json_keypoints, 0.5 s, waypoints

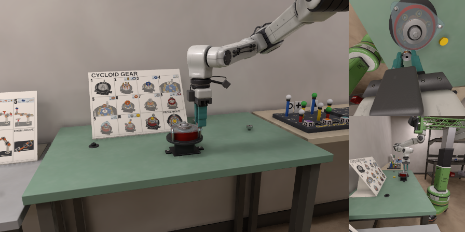R 561 265 117, 0 -1 -100, 100 -3 0, 25. Base. Camera -262 557 389, 93 -22 -28, -24 -97 -1
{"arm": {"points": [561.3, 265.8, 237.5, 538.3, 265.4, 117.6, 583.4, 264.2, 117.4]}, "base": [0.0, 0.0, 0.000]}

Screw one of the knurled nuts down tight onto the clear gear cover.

{"arm": {"points": [562.0, 265.9, 237.9, 558.0, 275.2, 117.9, 566.1, 256.9, 117.9]}, "base": [-0.1, 0.2, 0.000]}
